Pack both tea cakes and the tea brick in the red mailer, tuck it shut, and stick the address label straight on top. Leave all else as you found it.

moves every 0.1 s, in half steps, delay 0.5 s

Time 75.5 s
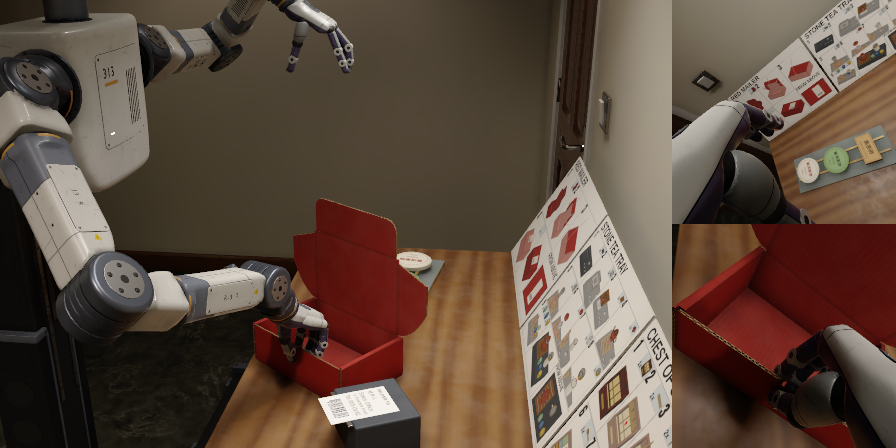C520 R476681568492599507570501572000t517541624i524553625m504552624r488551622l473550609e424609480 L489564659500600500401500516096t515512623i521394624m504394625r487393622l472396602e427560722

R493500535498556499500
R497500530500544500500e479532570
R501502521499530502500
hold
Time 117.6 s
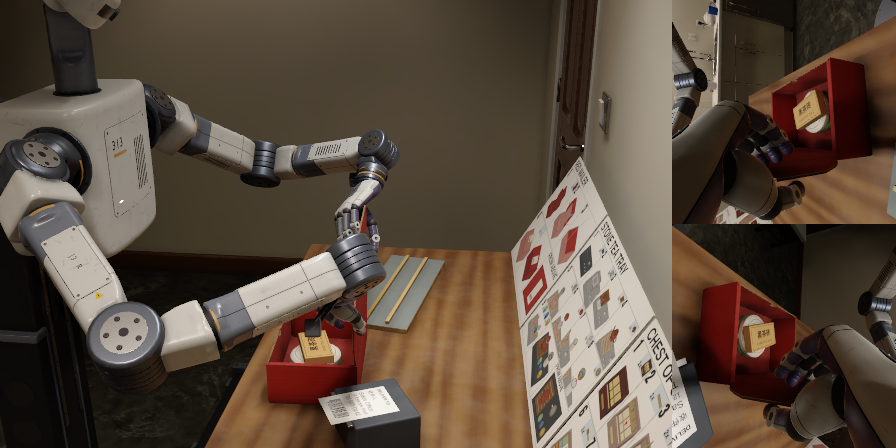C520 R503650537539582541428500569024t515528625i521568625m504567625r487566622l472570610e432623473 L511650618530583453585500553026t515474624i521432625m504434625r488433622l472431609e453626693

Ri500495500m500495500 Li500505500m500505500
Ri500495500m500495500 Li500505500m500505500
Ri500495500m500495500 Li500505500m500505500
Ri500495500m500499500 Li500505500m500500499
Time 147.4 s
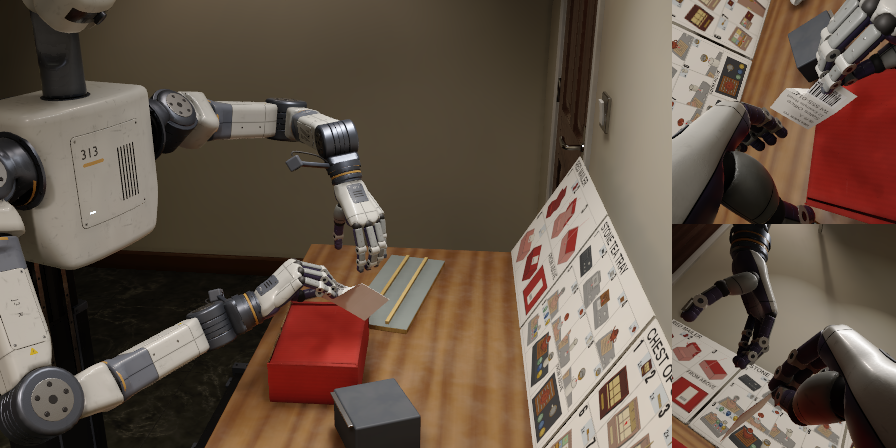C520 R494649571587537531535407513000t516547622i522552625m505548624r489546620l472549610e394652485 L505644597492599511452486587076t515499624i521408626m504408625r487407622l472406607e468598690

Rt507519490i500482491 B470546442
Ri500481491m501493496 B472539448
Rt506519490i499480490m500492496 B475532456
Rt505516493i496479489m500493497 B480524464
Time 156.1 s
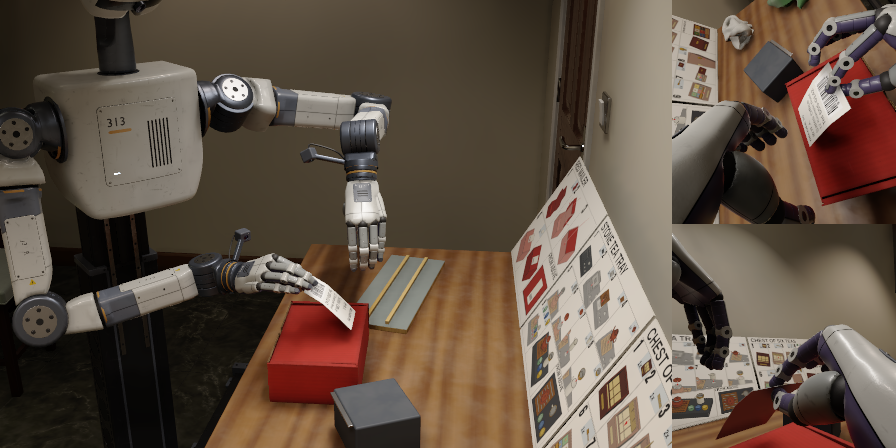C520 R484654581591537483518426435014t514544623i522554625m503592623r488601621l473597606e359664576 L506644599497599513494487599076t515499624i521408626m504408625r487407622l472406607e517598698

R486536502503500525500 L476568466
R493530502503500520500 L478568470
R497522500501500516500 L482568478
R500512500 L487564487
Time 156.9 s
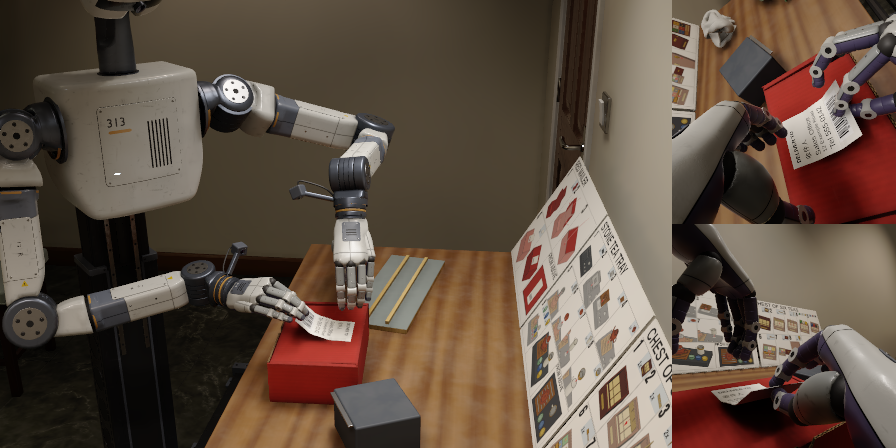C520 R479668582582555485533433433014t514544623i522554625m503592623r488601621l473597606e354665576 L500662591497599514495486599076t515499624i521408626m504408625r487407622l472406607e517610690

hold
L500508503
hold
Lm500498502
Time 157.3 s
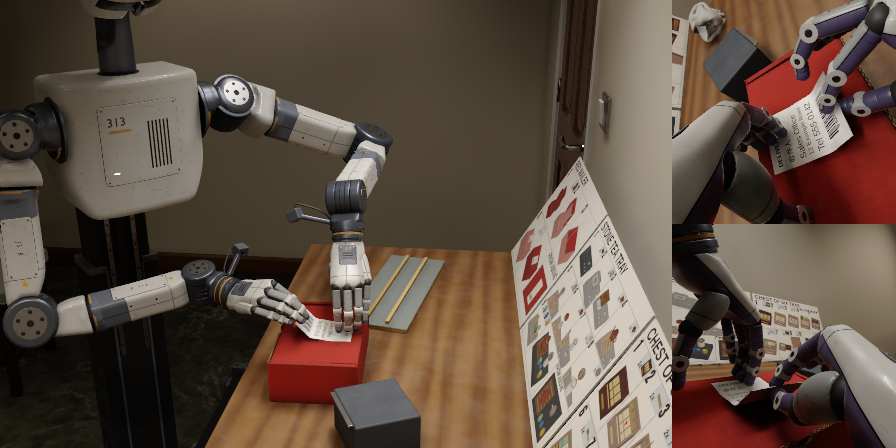C520 R479669582581557485534434434014t514544623i522554625m503592623r488601621l473597606e354665577 L499671589497599513495486599076t515499624i521408626m504408625r487407622l472406607e515615688

hold
R501500498 Lm501498502
hold
R502500497 Lm501497501
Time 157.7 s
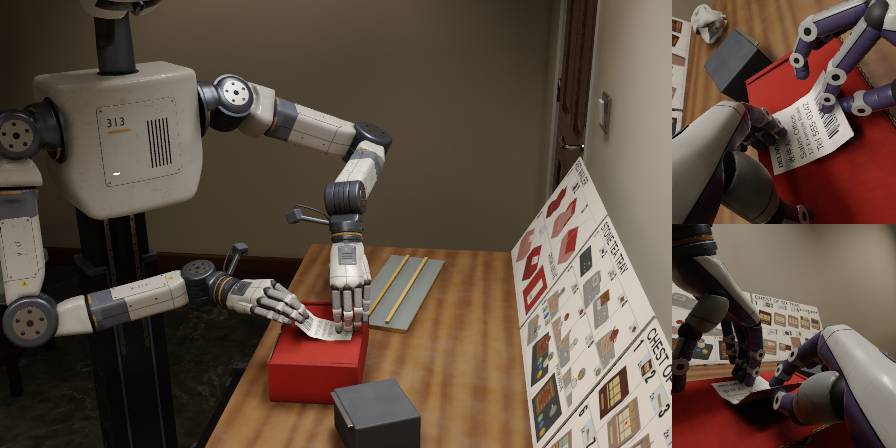C520 R479669582581557485534434434014t514544623i522554625m503592623r488601621l473597606e354665577 L499671589498599512495488599075t515499624i521408626m504409624r487407622l472406607e515615688

hold
hold
R501502498
Lm500496501
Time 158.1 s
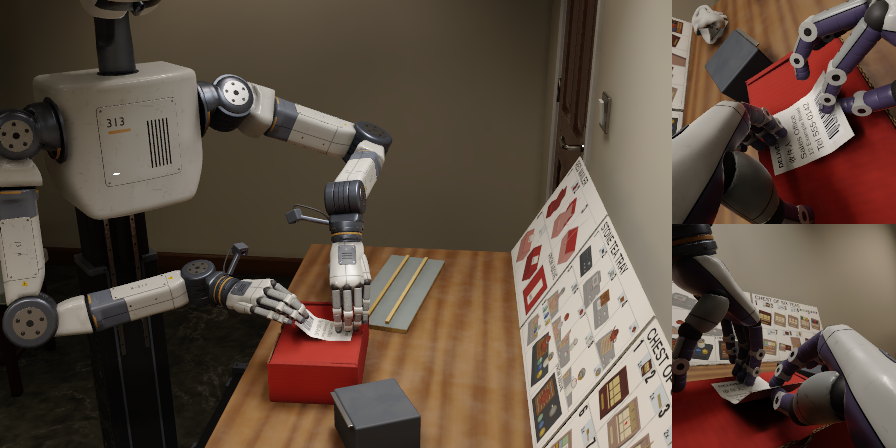C520 R479669582581557485534434434014t514544623i522554625m503592623r488601621l473597606e354665577 L499671589498599512495488599075t515499624i521408626m504409625r487407622l472406607e515615688

Rt499500500i500506500l499503499
Rt499500500i499507500
Rt500501500i498507500l499503499
Rt500501500i499506500
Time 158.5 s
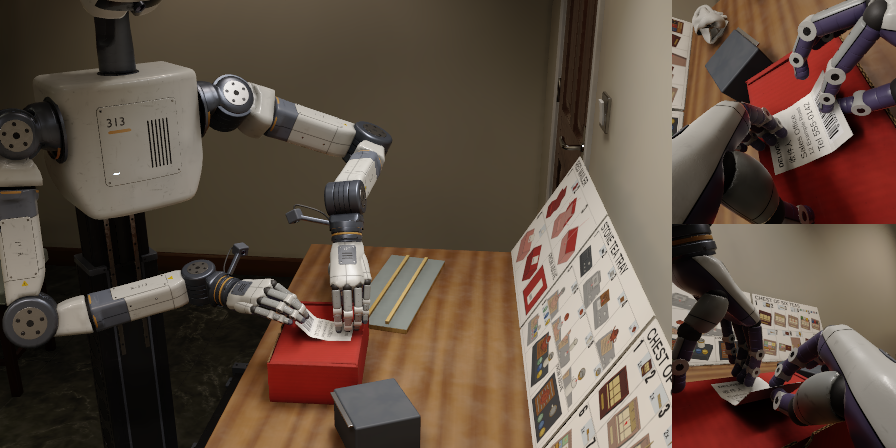C520 R479669582581557485534434434014t515544623i522554625m503592623r488601621l473597606e354665577 L499671589498599512495488599075t515499624i521408626m504409625r487407622l472406607e515615689

Rt501500500i501506500
Ri502507500 Lm500495501
Ri502508500
Ri501506500
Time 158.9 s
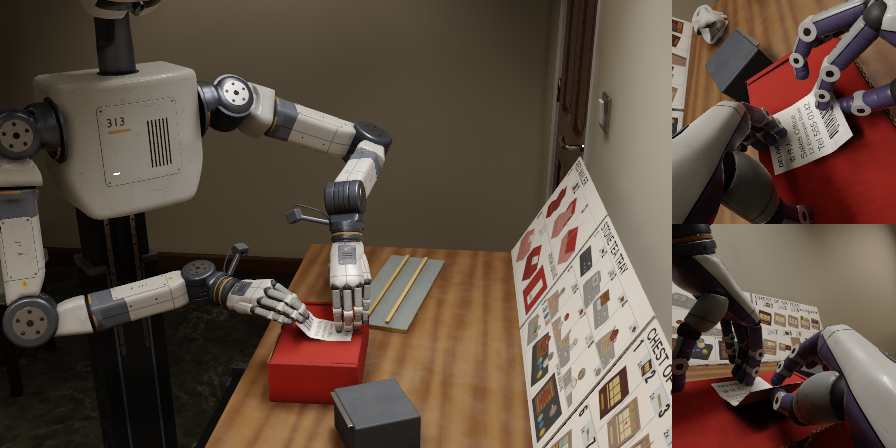C520 R479669582581557485534434434017t514544623i521560625m503592623r488601621l472600605e354665577 L499671590498599512495488599075t515499624i521408626m504408625r487407622l472406607e515615689

hold
hold
R501500498503500512500
R502500497503500525500 Lm500494501
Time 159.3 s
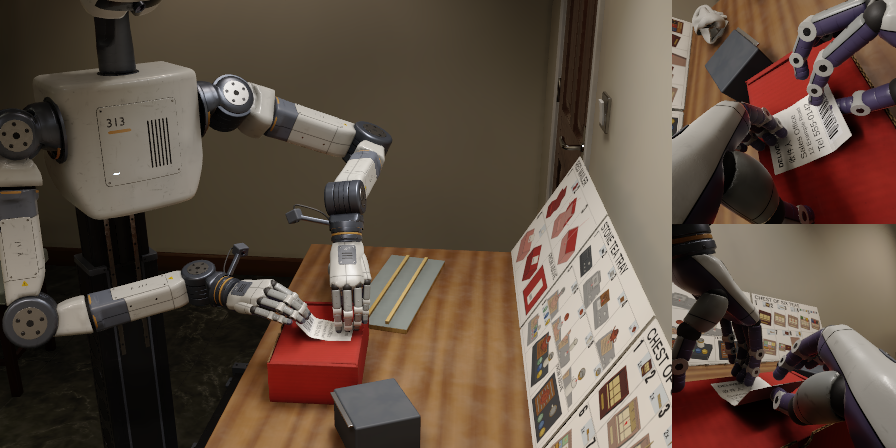C520 R479669582581557485534434434021t515544623i522569625m503592623r488601621l472600605e354665577 L499671590498599512495488599075t515499624i521408626m504408625r487407622l472406607e515615689

R504500498505500539500t499500500e530494490
R504502498505500549500t499500500
R506502499507500556500
R504504498508498555500
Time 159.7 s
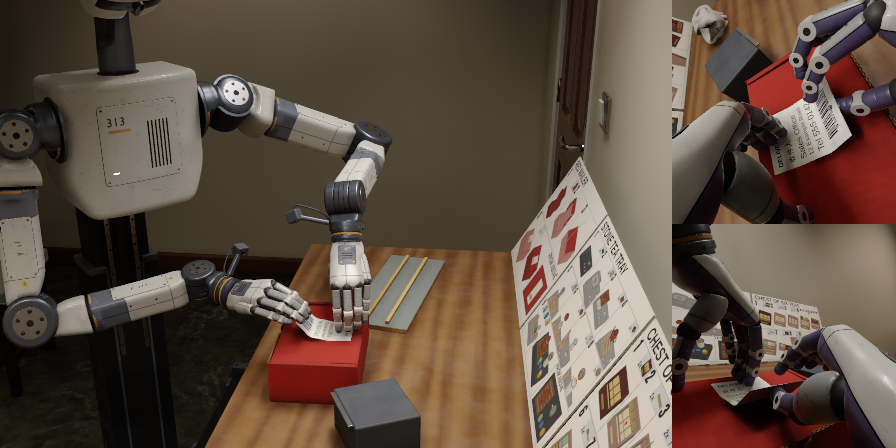C520 R479669582580557485535434434023t515544623i522572625m503592623r488601621l472600605e354665577 L499671590498599512495488599076t515499624i521408626m504408625r487407622l472406607e515615689

R497502500506496548500
R489502501503494535500 Lm501494501
R480498503501492521500e509492485
R473496502501492511500
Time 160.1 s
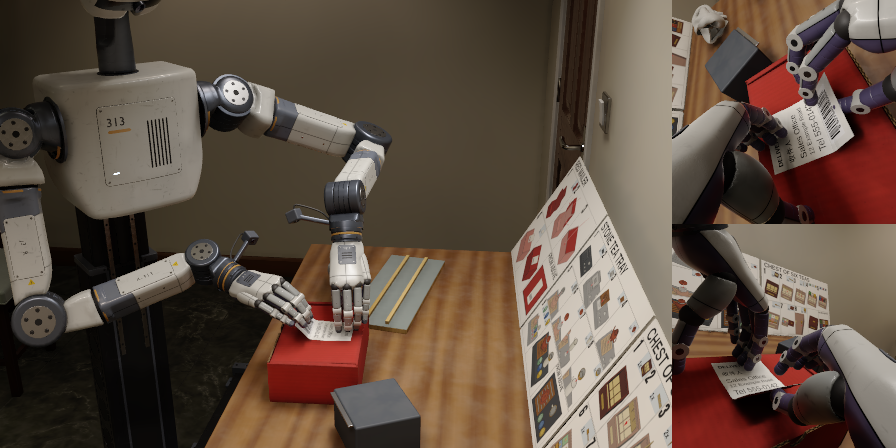C520 R479670582562578487551448431023t515543623i523572625m503592623r488601621l472600605e359664575 L499671590498599512495488599076t515499624i521408626m504408625r487407622l472406607e515615689

R473494502501492506500 Lm499494501
R479496501 L502510504504500501500
Ri499500500m500499501 Lm498496501
R498502499499498502500
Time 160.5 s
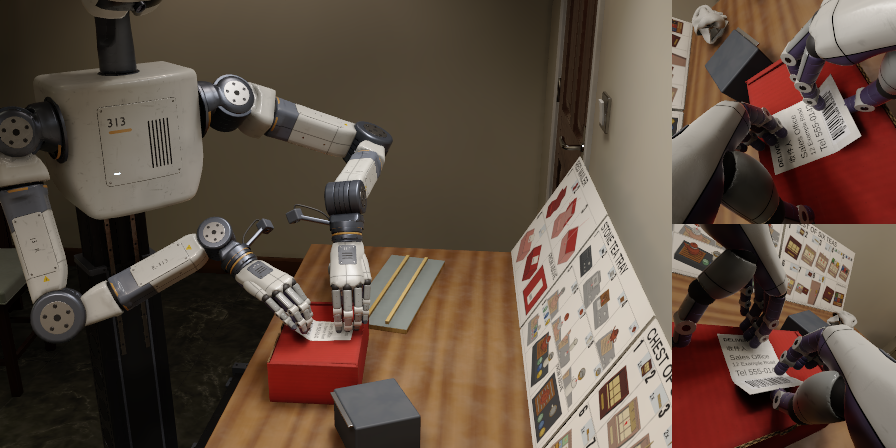C520 R476672582536593492566469432022t516545623i523572625m503592623r488601621l472600605e369662574 L499671589498599512495488599076t515499624i521408626m505408625r487407622l472406607e515615689

Rm501499502 Lm498497501
R502502497500500500500 L503510502
hold
Lm498498501
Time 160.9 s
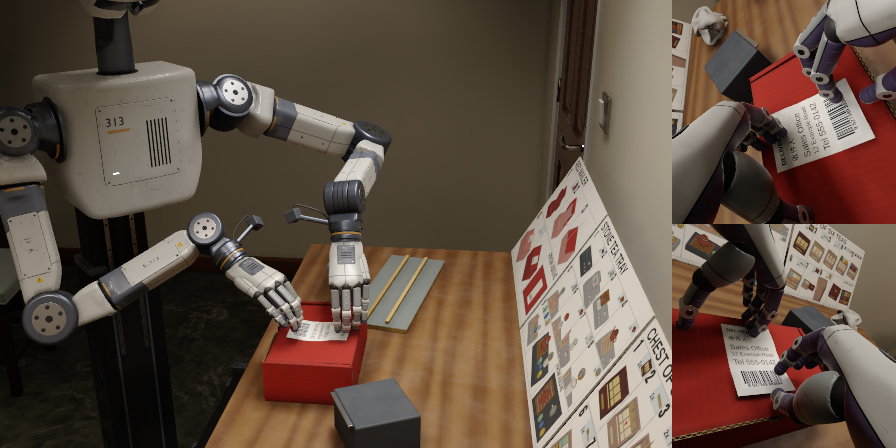C520 R472671583534594493569470434023t515544623i522572625m503592624r488601621l472600605e366662572 L498671590498599512496488599077t515499624i521408626m505406625r487407622l472406607e515615689

R497496498500498500500 L505502504
R486488495498494499500 L503486502
R473478489496488499500 L502484501504500501500
R461468485494482498500 L493496499503502500500m500502500
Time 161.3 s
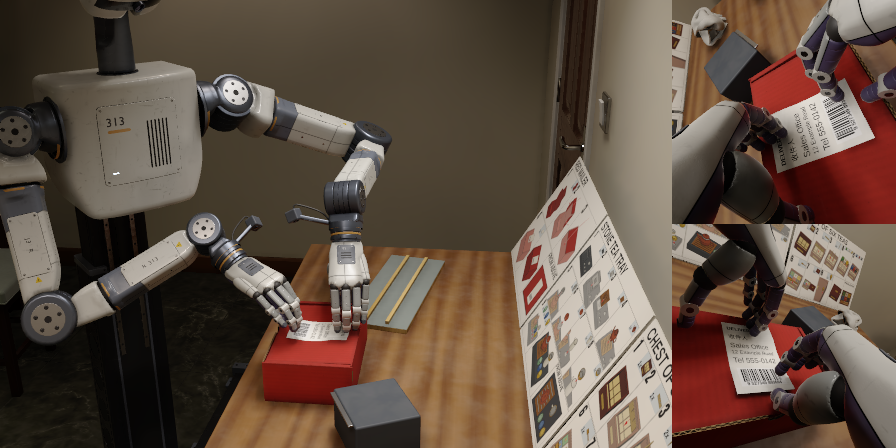C520 R472671583534594493570470435023t515544623i522572625m504591625r488601621l472600605e366662572 L498671589498599512496488599077t515499624i521408626m504406625r487407622l472406607e515615689

R453462482492480497500 L487512500m501503499
R455458480492480497500e456480446 L486520502500502500500
R463454476494480495500e463476443 L482518504
R472448474494482495500e472474445 L472514506m501500500
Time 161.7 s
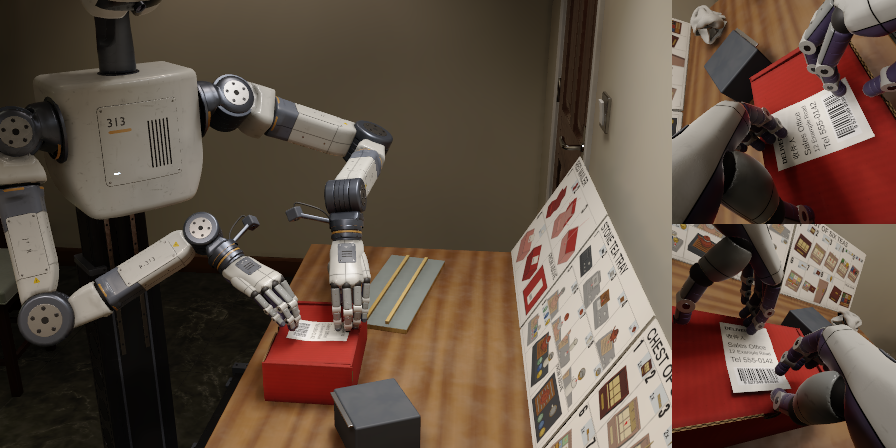C520 R470669582534594493571470437023t515544623i522572625m504591625r488601621l472600605e365662571 L498670590498599513496487599078t515499624i521408626m503404626r487407622l472406607e515615689

R481448473494484495500e478474453 L455512509
R486444472493484492500e484470452 L444512510m502500501
R488444470493484492500 L439510511
R488446470495486494500 L439510511m503500502
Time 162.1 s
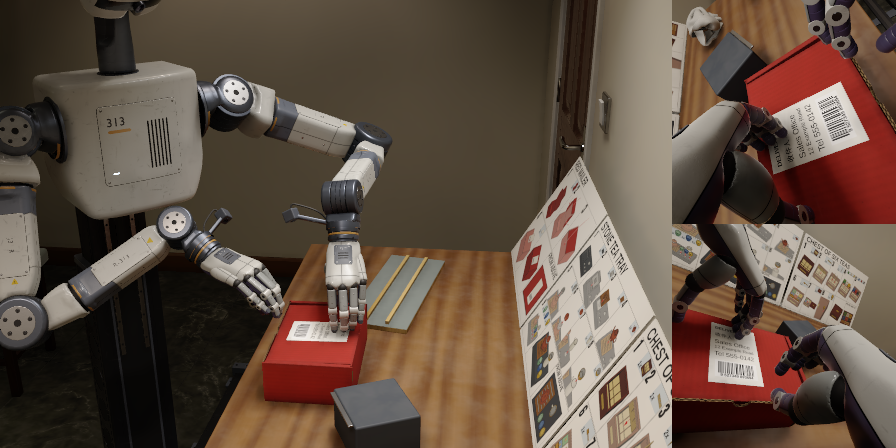C520 R462662579537593493578465448023t515544623i522572625m504591625r488601621l472600605e356660562 L497671590498599513497487599076t515499624i521408626m503408625r487407622l472406607e515616688

R491448473495488494500 L441508510
R493456477496490495500 L450508509m502499502
R495470484495492496500 L478508506m502498501
L517508501
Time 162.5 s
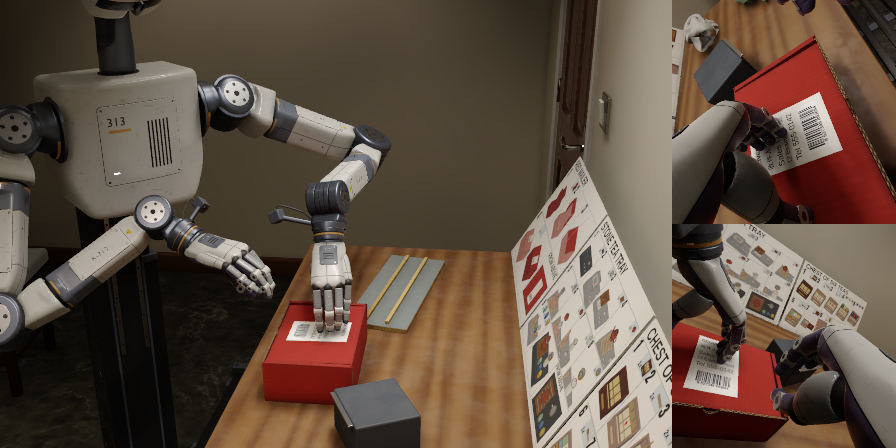C520 R458651573542590494582459459023t515544623i522572625m504591625r488601621l472600605e351654552 L488672591499599512497488599076t515499624i521408626m503408624r487407622l472406607e514617688

L551508496
L573508493m500497501
L575508492
L569508493m499496501
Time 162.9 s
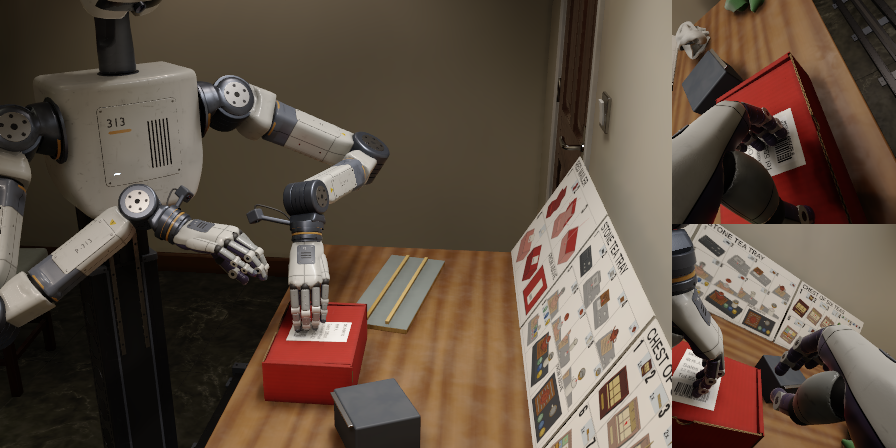C520 R456641568546589494583455467023t515544623i522572625m504591625r488601621l472600605e349649544 L478672592499599512497488599075t515499624i521408626m504409625r487407622l472406607e513621687

L554508496m497496501
L540510498m498495501
L527510501
Lm497495501
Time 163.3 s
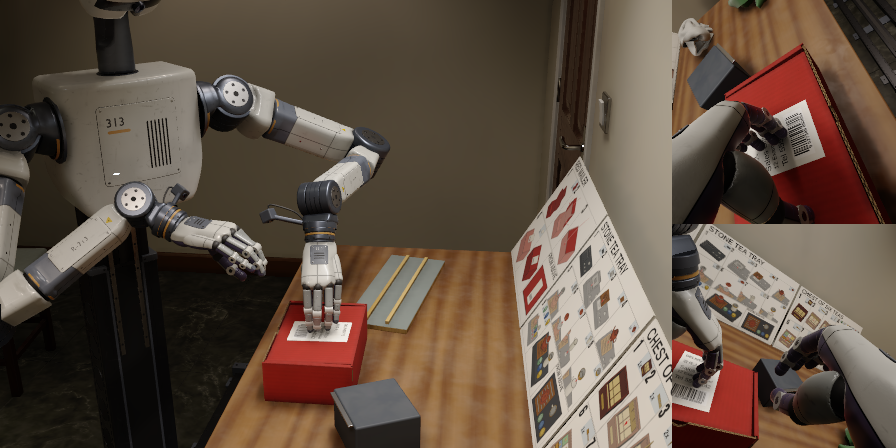C520 R456640568547588494583454469023t515544623i522572625m504591625r488601621l472600605e348647543 L489672591498599512498488599075t515499624i521408626m507409625r487407622l472406607e514618688

hold
Lm496496501
Lm496496501
Lm496496501
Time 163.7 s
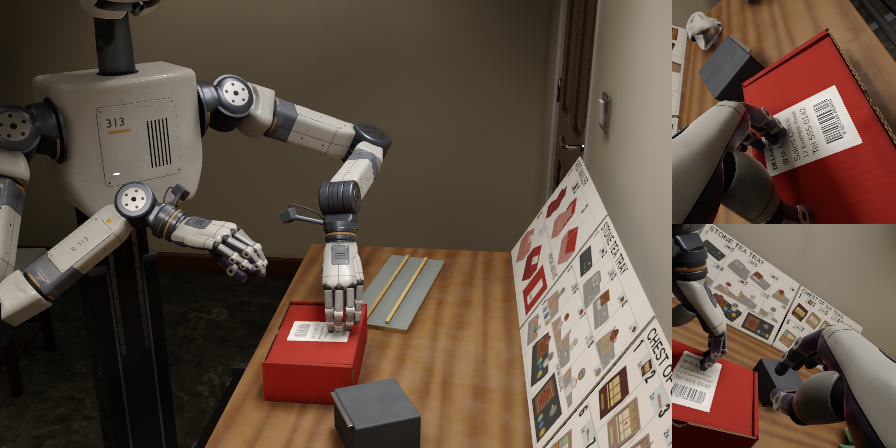C520 R456640568547588494583454469023t515544623i522572625m504591625r488601621l472600605e348647543 L496671590498599512498488599075t515499624i521408626m507409625r487407622l472406607e515616688

Lm496496501
hold
R504502498
hold
L506510502
Lm499497502
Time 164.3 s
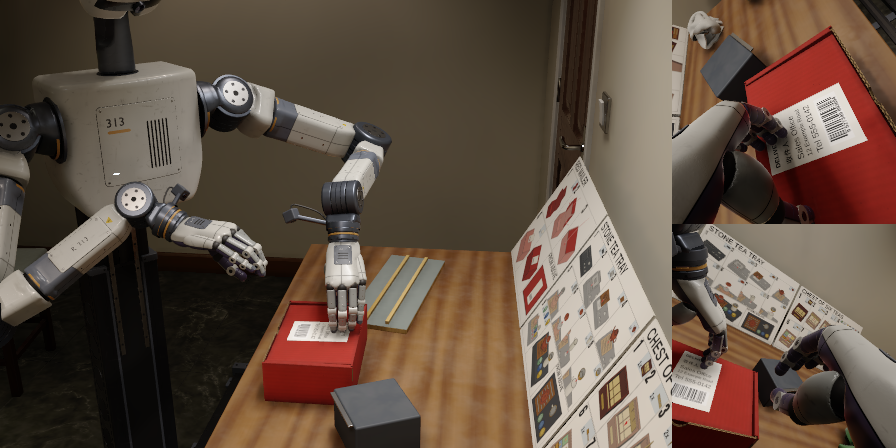C520 R456640568547588494583454469023t515544623i522572625m504591625r488601621l472600605e348647543 L497671590498599512498488599076t515499624i521408626m504407625r487407622l472406607e515616689

hold
R503500500t500486501i499503500m500485500r500475500l500487504 L506504502
R503492500t501471502i499512500m500494500r500484500 L505470504
R503482500t501469501l500490503 L504428511m500497501
R501476498t500478500i500508500l500497500 L500398533m501501499
R499474502l499502499 L495392562m502503499
R499474502 L491392584m501503499
R499474502 L492402585
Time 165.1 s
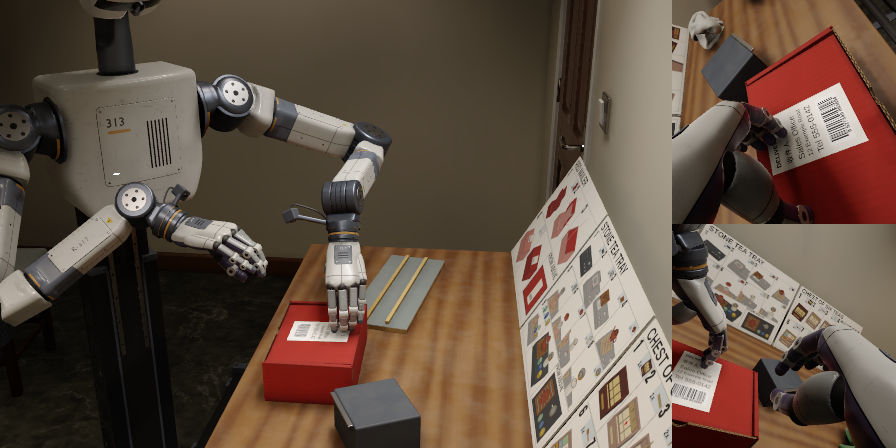C520 R456640568547588494583454469027t515537624i521574625m504583626r488588622l472592608e348647543 L497671590498599512498488599077t515499624i521408626m503406626r487407622l472406607e515615689

R500484500l499504498 L495436559
hold
hold
hold
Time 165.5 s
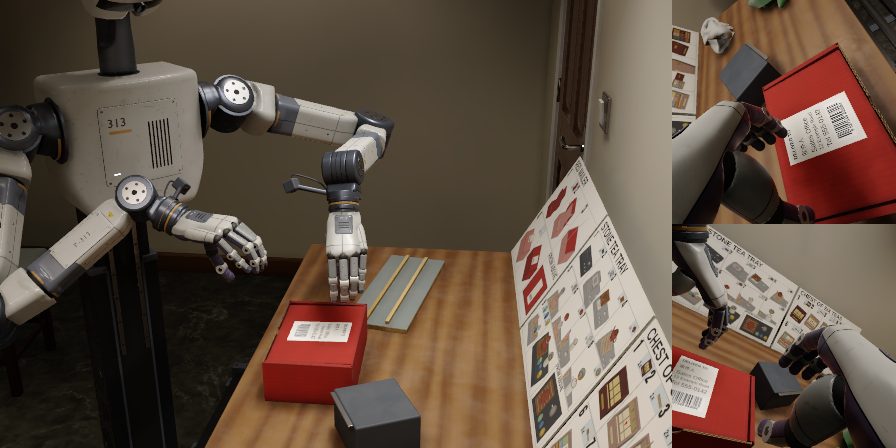C520 R456636567546588494583454469059t515510625i521584625m504584626r488585622l473582611e351646541 L497655596498599513497487599077t515499624i521408626m503406626r487407622l472406607e517606694

hold
hold
hold
R499500502
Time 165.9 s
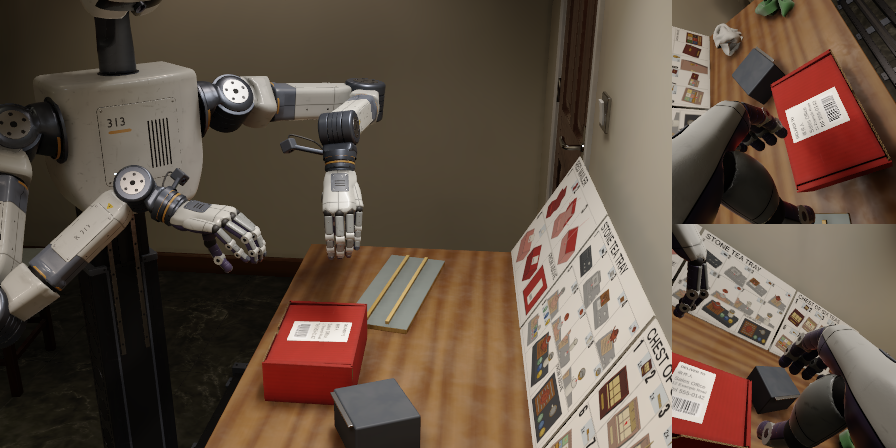C520 R456633568547588494583454469060t515509625i521584625m504585626r488585622l473583611e353645541 L496641608498599513497487599076t515499624i521408626m504408626r487407622l472406607e514591706

R497500500 L500500500
hold
hold
hold
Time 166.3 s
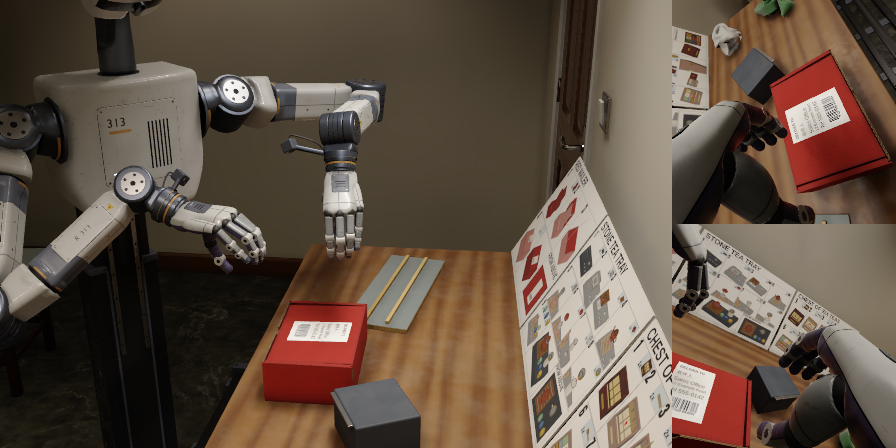C520 R456633568547588494583454469060t515509625i521584625m504585626r488585622l473583611e353645541 L496641607498599514497486599076t515499624i521408626m504408626r487407622l472406607e514591706

hold
hold
hold
hold
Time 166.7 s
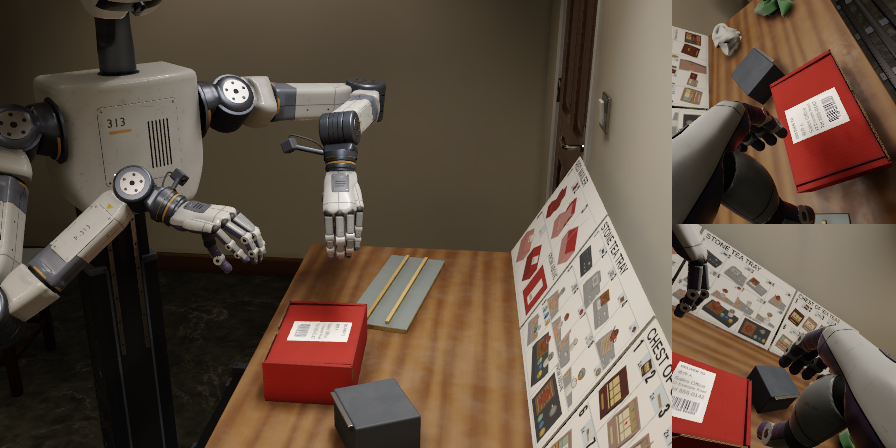C520 R456633568547588494583454469060t515509625i521584625m504585626r488585622l473583611e353645541 L496641607498599514497486599076t515499624i521408626m504408626r487407622l472406607e514591706

hold
hold
hold
hold
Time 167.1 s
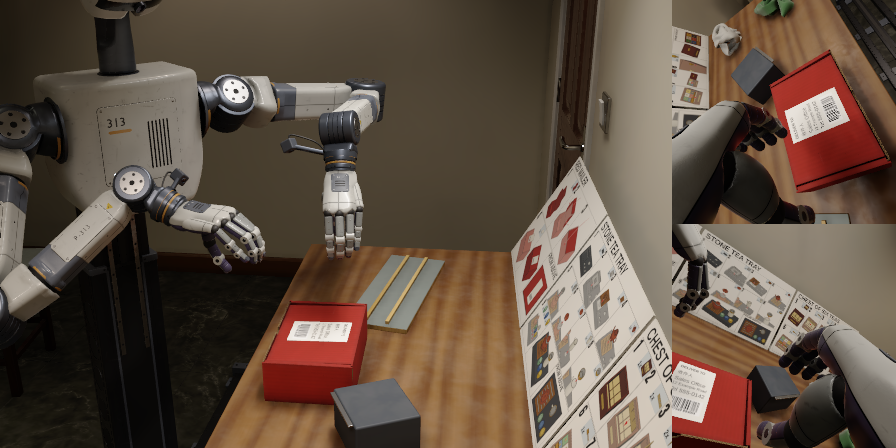C520 R456633568547588494583454469060t515509625i521584625m504585626r488585622l473583611e353645541 L496641608498599514497486599076t515499624i521408626m504408626r487407622l472406607e514591706

hold
hold
hold
hold
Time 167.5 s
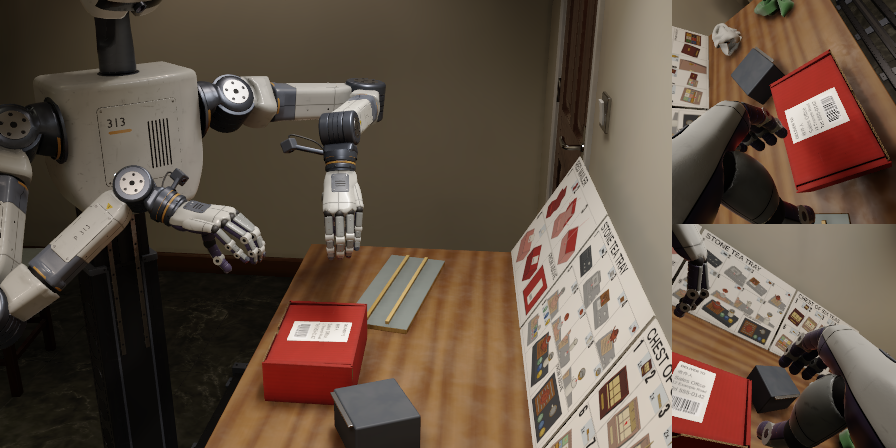C520 R456633568547588494583454469060t515509625i521584625m504585626r488585622l473583611e353645541 L496641608498599514497486599076t515499624i521408626m504408626r487407622l472406607e514591706

done
